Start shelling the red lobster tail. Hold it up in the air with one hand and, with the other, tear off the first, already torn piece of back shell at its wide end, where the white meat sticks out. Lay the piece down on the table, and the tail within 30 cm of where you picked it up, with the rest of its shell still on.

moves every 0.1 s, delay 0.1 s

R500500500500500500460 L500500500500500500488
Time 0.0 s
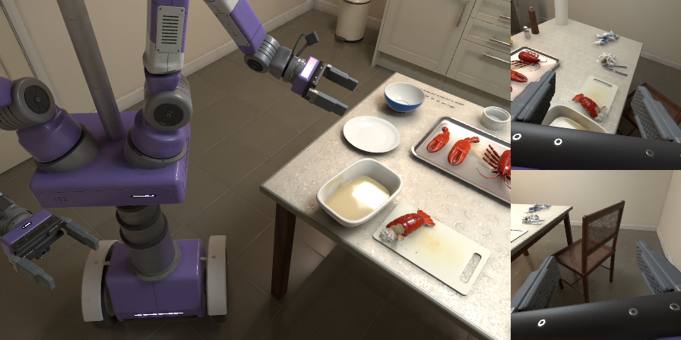C546 R421658345587512452454484412094e340583383 L560633441589529464462502407094e466557444

R505500501502500501460 L507504500501500502500
R513500502506500502460 L517511501501499505500
R524500504510500504500 L530520501502498509500
R533501505513500506460 L541527500503497512500
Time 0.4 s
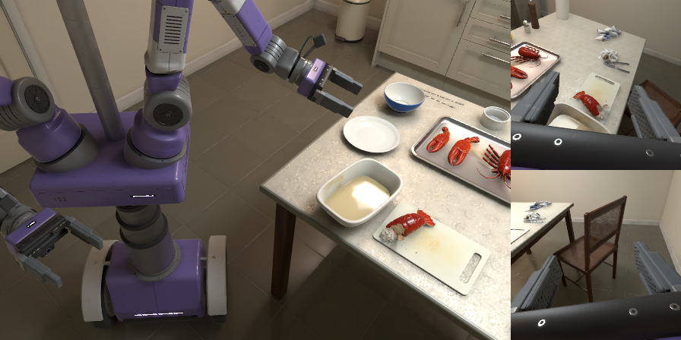C546 R425658346587517453455488412083e342582383 L565637441587534465463501407082e469558444

R539501507516499507460 L547531498504496514500
R543500508518499508469 L549534496504494514500
R544500509519500509500 L549536493503493514500
R545500510520500509500 L548537490503491514500
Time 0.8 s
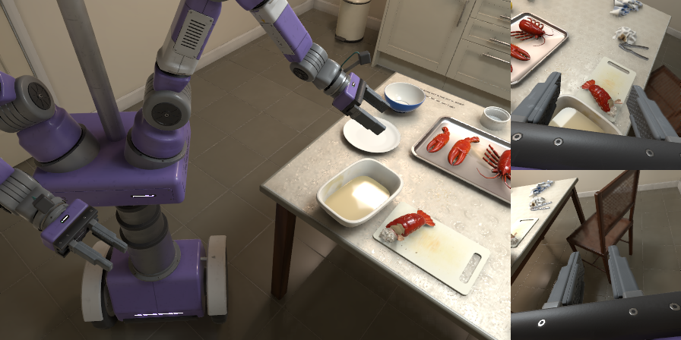C546 R443659349584537461456506410030e352576387 L586651440580553473469499405082e486563446

R545500510520500508500 L546538487502490513500
R544500509519500508500e529499499 L543539484501489513500
R544500509519499508500e528504494 L540542483501486513500
R545500510519499509500 L537544482501484513500
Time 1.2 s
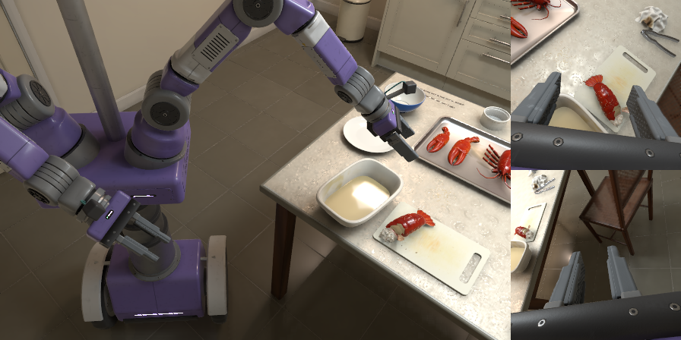C546 R463659353578557476454526415030e364574387 L606668434571569486485496401082e505576446

R543500509519500509500 L530546478500482513500
R542499509519500508500e518532472 L523547478500480513500
R539498509518499507500e522534473 L513545479499480513500
R535499508516500507500e525532479 L504542483499480512500
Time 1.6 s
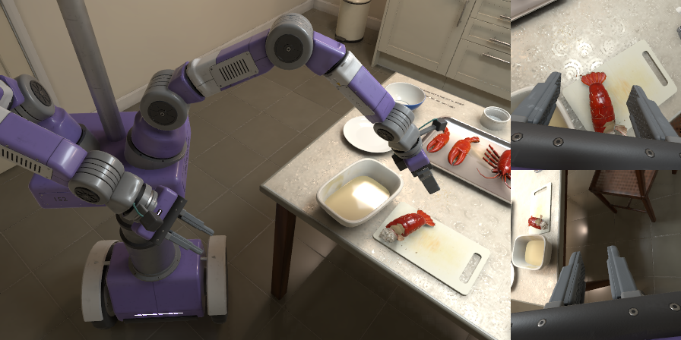C546 R482658358570571495450544425030e374583378 L618689425556583504514496401082e522597440

R531499508513500506500e526529485 L498535488500482510500
R525499507511500504500e524525490 L494529492500485508500
R520499505509500503500e520520494 L494522494500489506500
R515499504507499503500 L494516496500492505500
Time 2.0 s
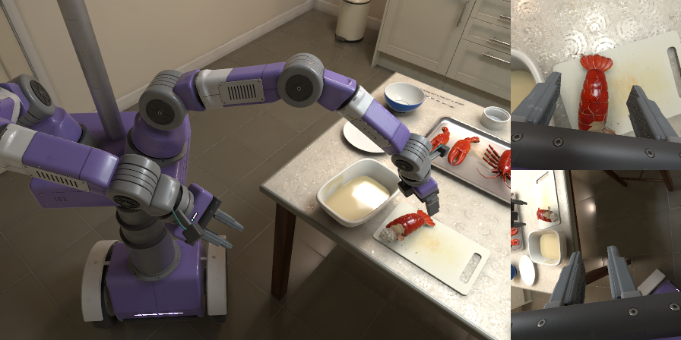C546 R495658361564576510446553434030e385596371 L617703420541590516539499408082e529615432

R509499502 L496509498500495503500
R504500501501500500500
L500500500
hold
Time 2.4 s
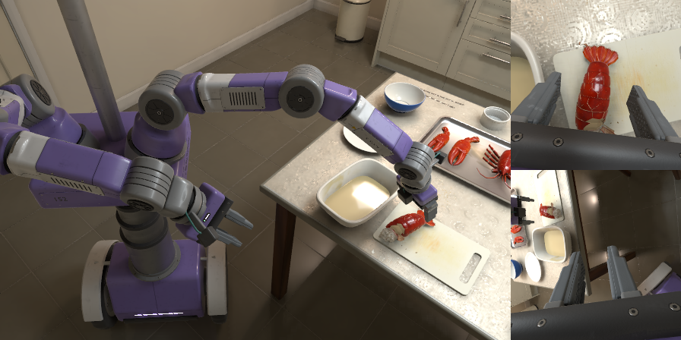C546 R499658362562577514446555437030e390601371 L615707419536591518544500410082e530621430

hold
L499505498
L497513496
L496521495
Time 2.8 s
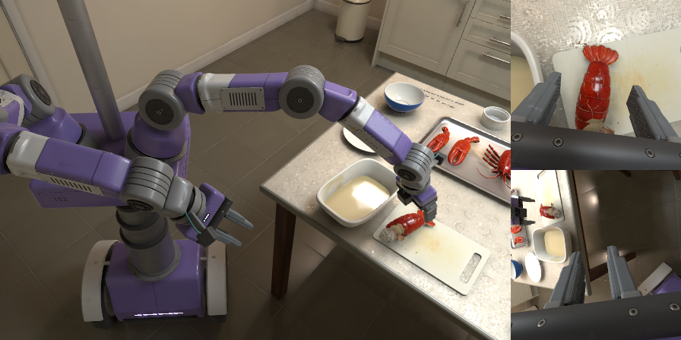C546 R499658362562577514446555437030e390601370 L615708419537591518544500410082e530621430

R500500500 L496528495
L497529496
L498526498
L500521500
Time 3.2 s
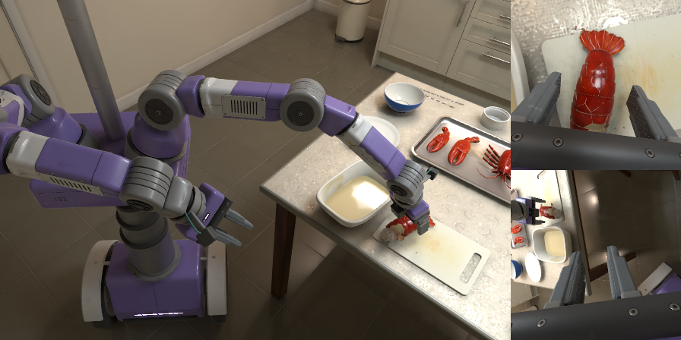C546 R498658362562577514446555437030e390600370 L614720417536591518544500410082e531628428

L500517500
L500510500
hold
L500500500
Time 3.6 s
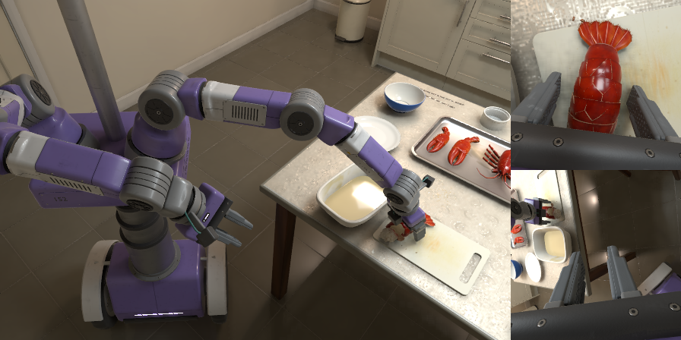C546 R498658362562577514446555437030e390600370 L614726417537591518544500410082e531634427

L500500500500500500460
L500500500500500500460
L500500500500500500460
L500500500500500500460
L500500500500500500460
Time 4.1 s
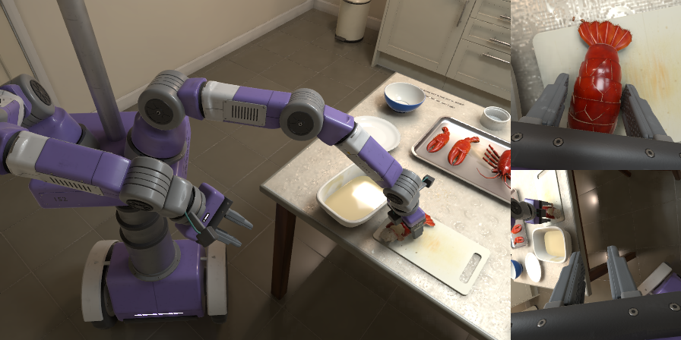C546 R498658362562577514446555437030e390600370 L614726417537591518544500410058e531634427

L500500500500500500460
L500500500500500500490
L500500500500500501490
L500500500500500501490
hold
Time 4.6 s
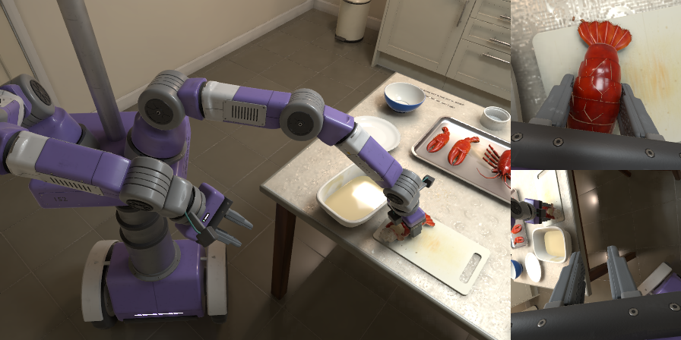C546 R498658362562577514446555437030e390600370 L614726417536591518544500410054e531635427

hold
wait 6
L500489500
L500476500e498478497
L499462499e495466498
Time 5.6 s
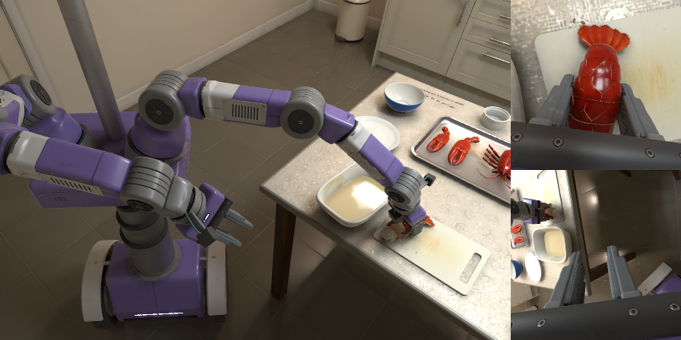C546 R499658362562577514446555437030e390601370 L614723417536591518544500410054e531633427

L495453497499501500500e495458504
L485451492498503502500
L472456486496505504500
L460470478494507506500
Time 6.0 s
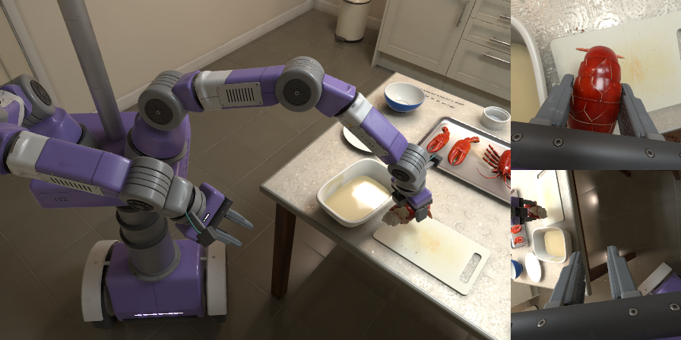C546 R499658362562577514446555437030e390601371 L609704414535592515541499409054e528615428

L452484473493509507500
L448494472492510508500
L446498471492510508500
L445500471492510508500e489480511
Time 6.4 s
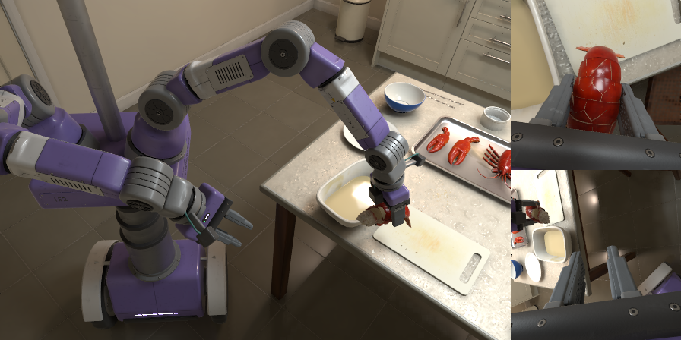C546 R499658362562577514446555437030e390601370 L588697403527596500529492405054e521597432

L445499471492510508500e491483511
L446499471492510508500e492486510
L446499470492511508500e494490510
L446499471492511508500e496493510
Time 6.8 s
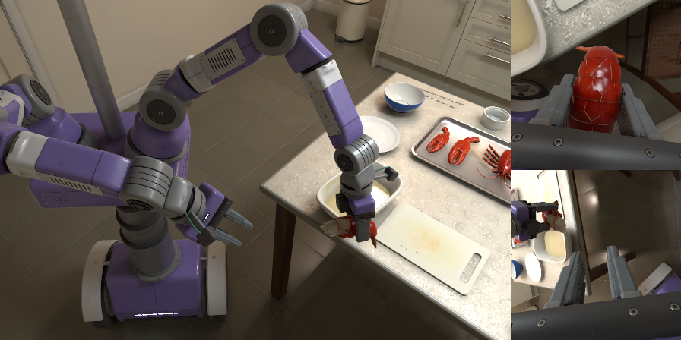C546 R498658362562577514446555437030e390600370 L564696390516598485516483403054e516588436

R501501500500500500496 L447498471492510507500e497496510
R505507501 L449499473492509507500e500499509
R511514502 L454499476493509507500e502502508
R516519503 L461498479494508506500e502502504
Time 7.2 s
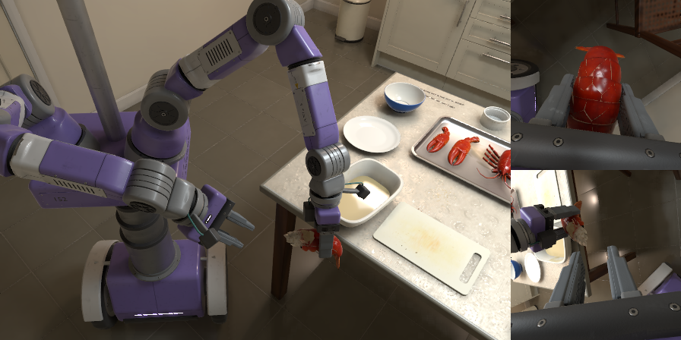C546 R500660362562577514446555437030e391601370 L542696378503596473503473404054e514586439

R518523505 L468499483495506505500
R518521504 L475499487496504504500
R515519503 L482499491497503502500
R512515503 L491499495498502501500
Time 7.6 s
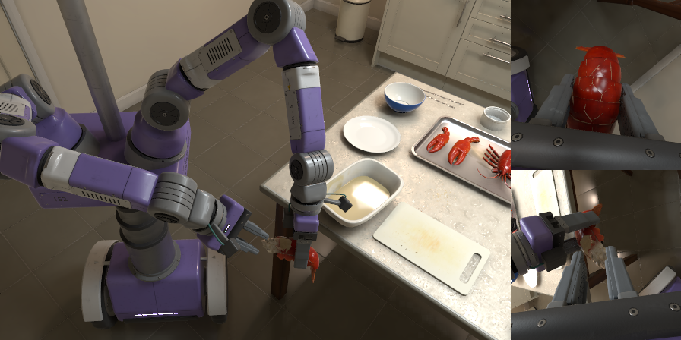C546 R508669364562577514446555437026e399607371 L529695371494594466497466406054e515586440

R509511502 Le503503503
R505506501 L500500500
hold
hold
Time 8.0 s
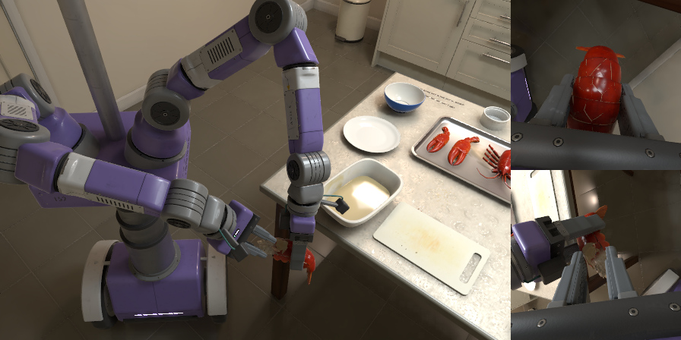C546 R511673365562577514446555437026e403611372 L528695370493593465496465406054e515587441

hold
hold
R505505501
R509510502
R511512503
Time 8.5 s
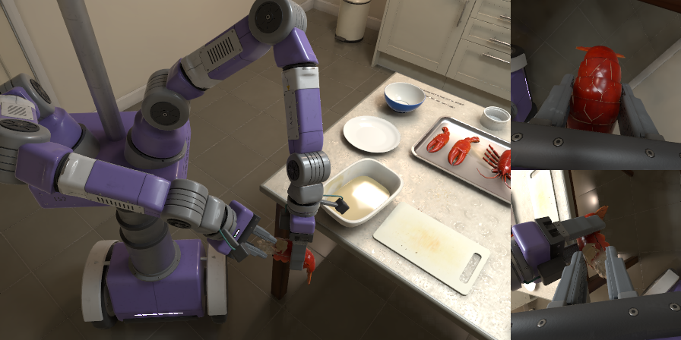C546 R512674365562577514446555437026e404612372 L527695370493594465496465406054e516587441

R512512503
R510511502
R507510502
hold
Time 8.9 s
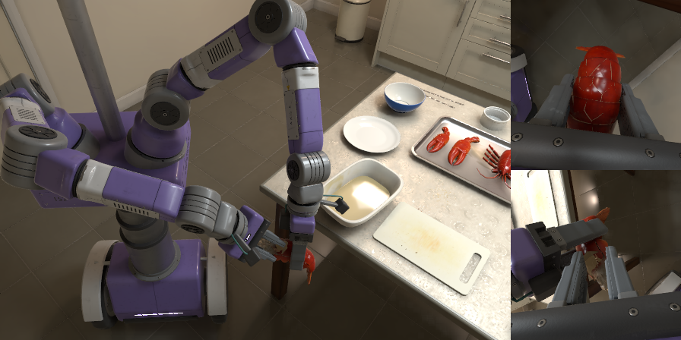C546 R516679366562577514446555437026e409617373 L527695370493594465496465406054e515587441

R501501500
hold
R500500500500500500474
hold
hold
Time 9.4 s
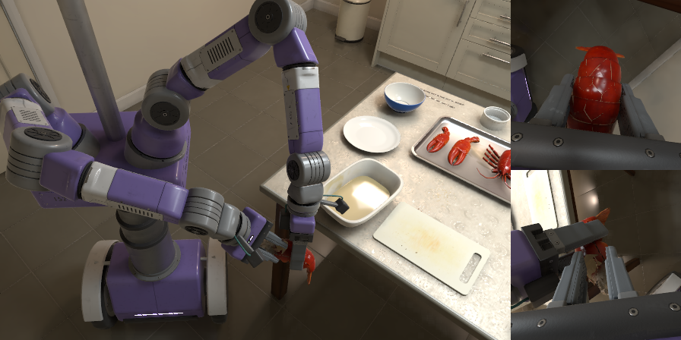C546 R517680366562577514446555437026e410618374 L527695370493594465496465406054e515587441

hold
hold
hold
R500499500499500500500
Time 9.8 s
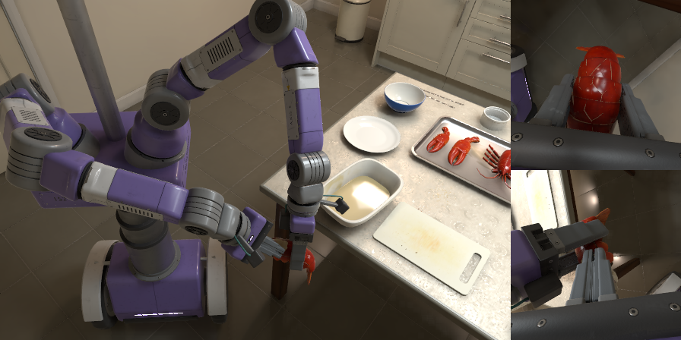C546 R517680366562577514446555437001e410618374 L527695370493593465496465406054e516587441

R500498501497500500500
R499496502495499501500
R499494504494499501500 L500500501501500500500
R498491505493499501500
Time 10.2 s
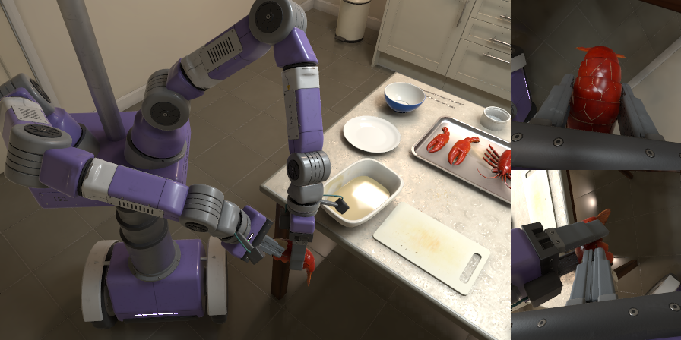C546 R517680366562578511446552434001e410616374 L527695370493593465496464407054e516587441

R498488507491499501500
R495488507491499501500
R495486508491498501500
R493484508492498501500
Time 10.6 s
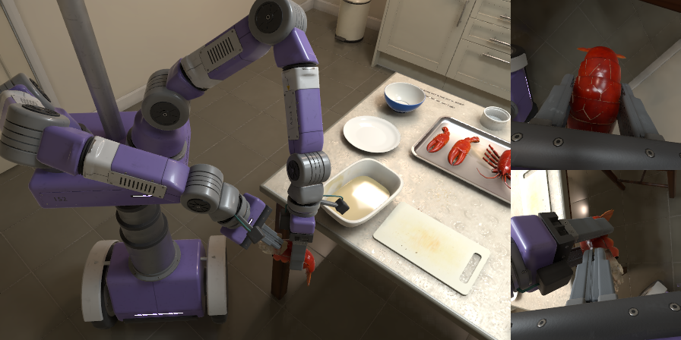C546 R516676369561579502446543428001e410606378 L527695370493594466496465406053e516587440

R492483509494499501500
R493486508496500500500
hold
hold
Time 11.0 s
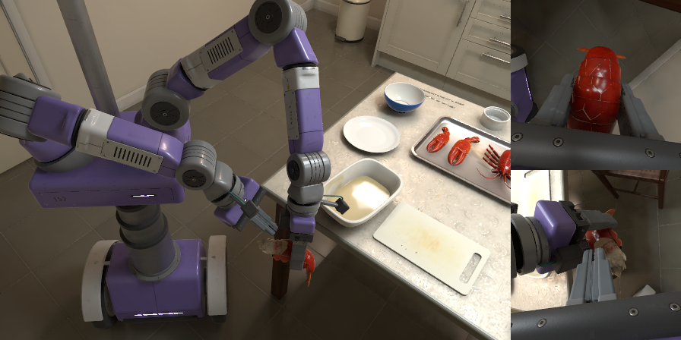C546 R513669373560580495447536423001e407596383 L527695370493594466496465406053e516587441

hold
hold
R499499500
R496494502501501501500
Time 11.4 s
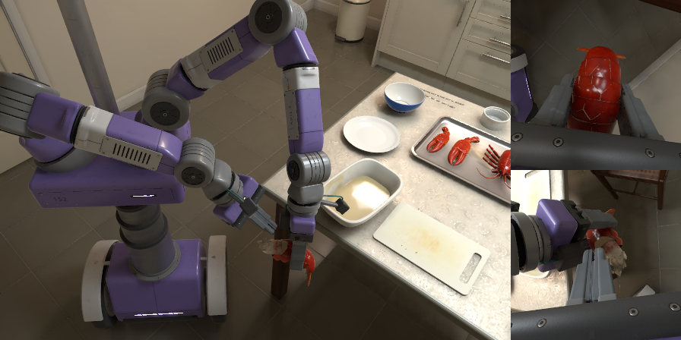C546 R513669373560580495447536423001e407596383 L527695370493594466496465406053e515587441

R490486505504504502500
R492487510508509504500
R502499515512514506500
R512508518515517507500 L505501502500499500500
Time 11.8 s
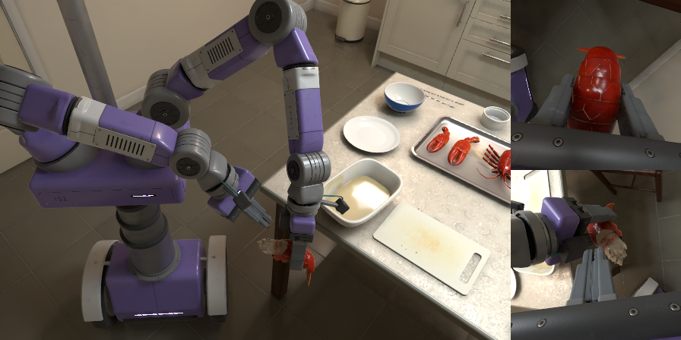C546 R510664375557582496440539430001e406592384 L527695370493594466496465406053e516587441

R515511519516519507500 L513501506502498499500
R514510519516519507500 L522501512503496497500
R514510520515518507500e523518509 L531500516504494496500
R514511520515518507500e521522506 L539501520505493495500
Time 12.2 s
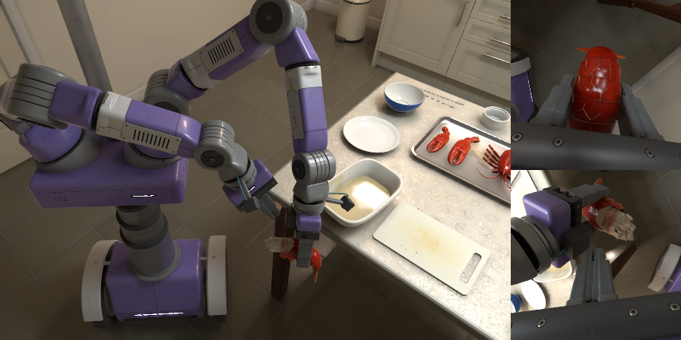C546 R516668383548588502420544459001e415597389 L533695373496595468499468405053e516587441

R514511520516519507500e520523507 L544502523507492494500
R513512522516519507500e519524508 L546501524507492494500
R511514525516518507500e518524508 L546500524507492494500
R509517529515518507500e516523507 L546501524507491494500
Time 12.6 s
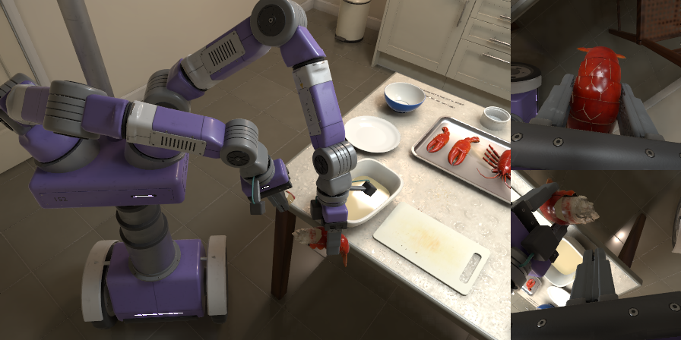C546 R521673393539591511409540495001e425607393 L551696383507597477507476403053e516588442

R508521531515519507500 L546501524506491494500
R506524534516519507500e511521506 L546501524506491494500
R504526538516518506500 L546501525507492494500
R503528539516518506500 L546501524507492493500
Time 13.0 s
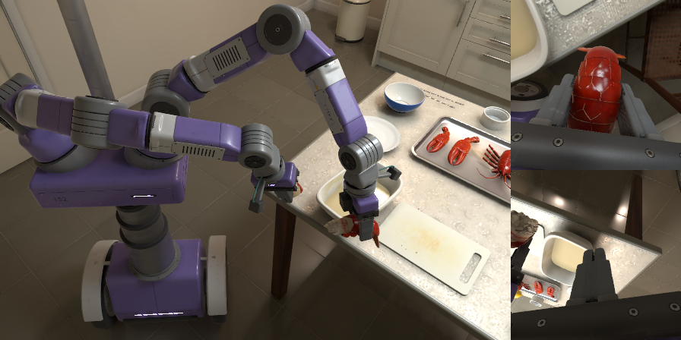C546 R525682407534591523408527529001e431617396 L572697394518598488519485403053e519592441

R502530541516519507500e507520504 L546500524507491493500
R501531543516519507500e507520504 L546500524507491494500
R501531543516518507500e506519506 L545500524506492494500
R501530543516518507500 L541500522506493494500
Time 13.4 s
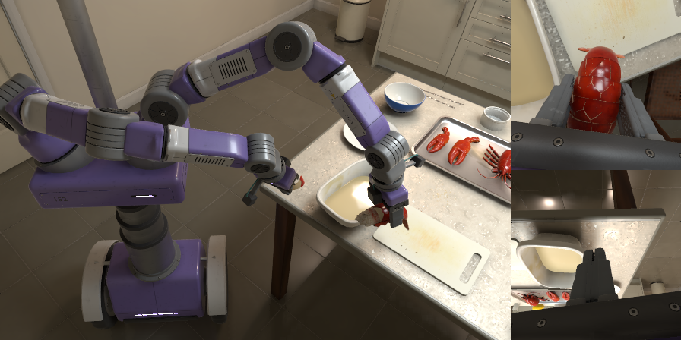C546 R526695425533588535419507559001e434625398 L592697405527596502531493405053e524600439

R501530544516518507500 L537500520505493495500
R502532540515517506500 L532500517505494495500
R503535535512515506500 L527500514504495496500
R503535526509510504500 L521500512503496497500
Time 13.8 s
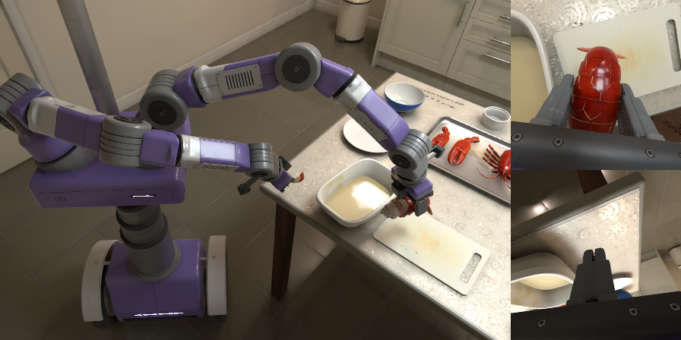C546 R526709444535582546439483577001e438634402 L609697414533593513540498408053e528611436

R504533516505505501500 L516500509502497497500
R503528509502502500500 L510500505502499498500
R503521505 L504499501
R502513502 L501499500
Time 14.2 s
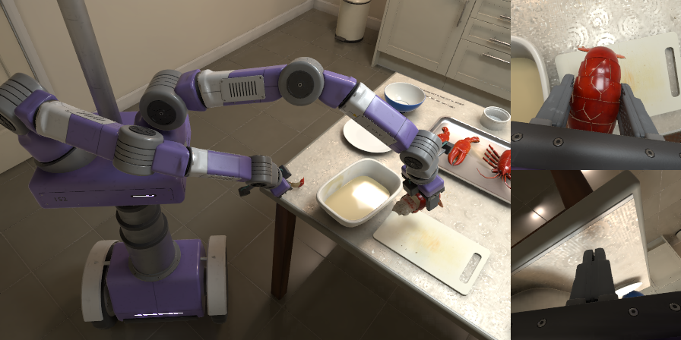C546 R528724452536579550448473581001e440646409 L616698418536592518544500410053e530618434

hold
hold
hold
hold
R500500500500500500514
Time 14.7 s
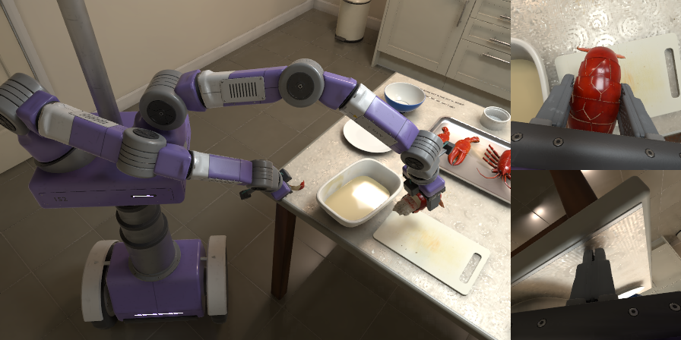C546 R528727452536579550447473581001e440649411 L616697418536591518544500410053e530618434

hold
hold
hold
hold
hold
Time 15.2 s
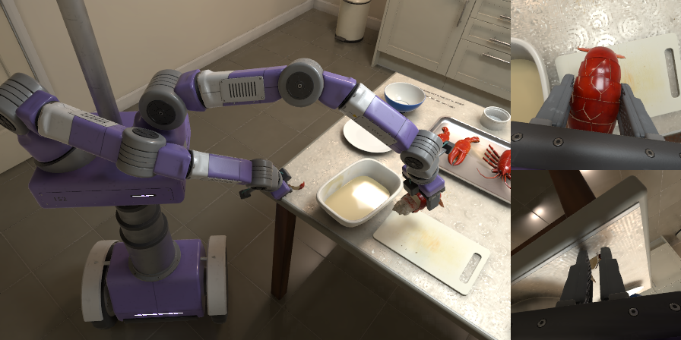C546 R528727453536579550447473581015e440649410 L616697418536591518544500410053e530618434

R499497496
R495488491
R494474490499500500500
R496459493
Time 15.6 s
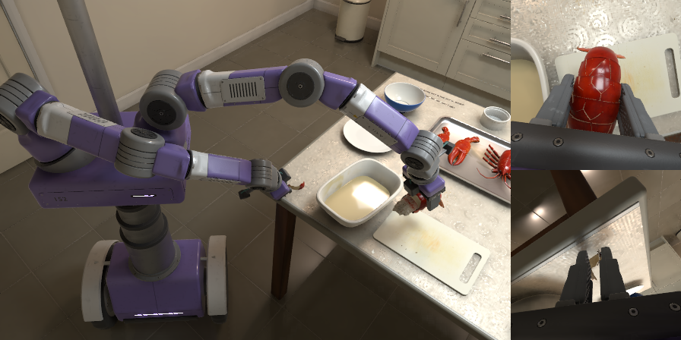C546 R527725451536579550447473581015e439646408 L616698418536591518544500410053e530618434

R498456489496495498500 L500505501
R499461476490488496500 L501514501
R500467465487484495500 L502525501
R499472460486483494500 L503532501
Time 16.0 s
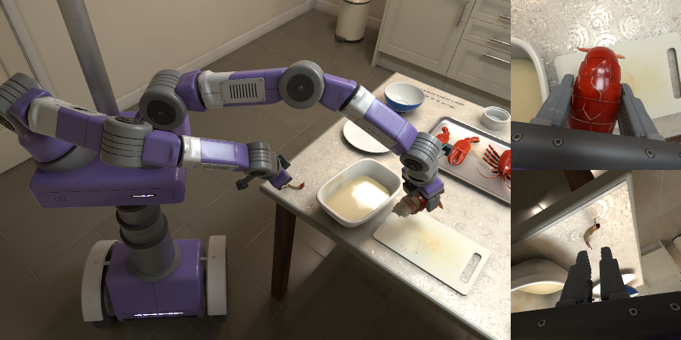C546 R526707444535581546440482578015e437632402 L617700418536591518544500410053e530620434

R498475460485482493500 L502535501
R499474460485482493500 L500536500
R499475461486483494500 L497533498
R499478464487485495500 L493527496
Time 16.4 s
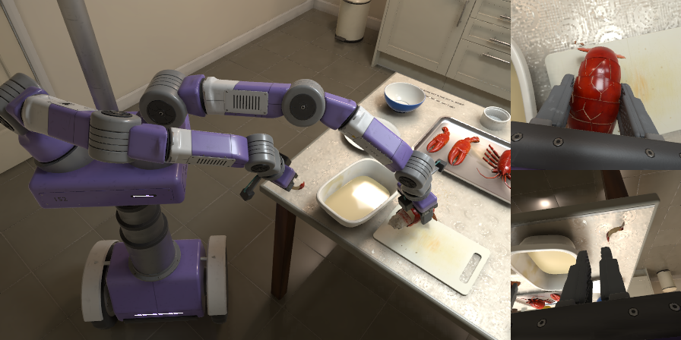C546 R526695427533587536420505560015e434625398 L617715419536591518544500410053e532632432

R499480468488487495500 L492519495
R499483474490489495500 L492514496
R500486480492491496500 L494508498
R500490485494493498500
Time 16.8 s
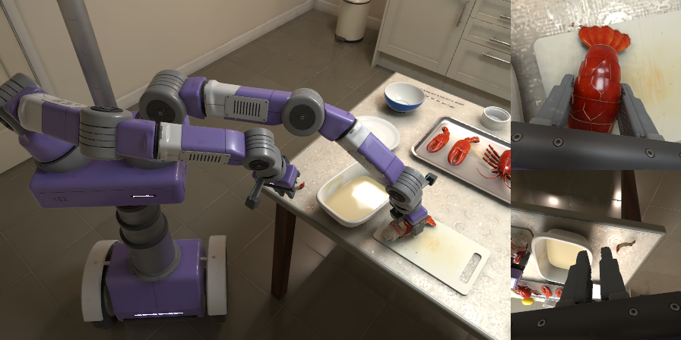C546 R525686412533590527411521540015e432621395 L614725417536591518544500410053e532636431

R500494490496496499500 L499501500
L500501500
R500500499
R500500500500500500500
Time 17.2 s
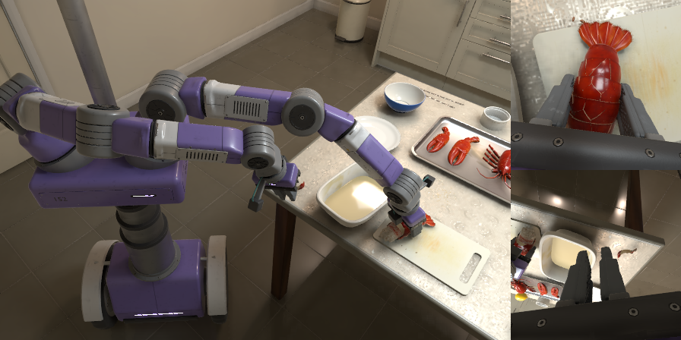C546 R525683408534591524409525533015e431620395 L614726417536591518544500410053e532636431

hold
L500501500500500500523
hold
hold
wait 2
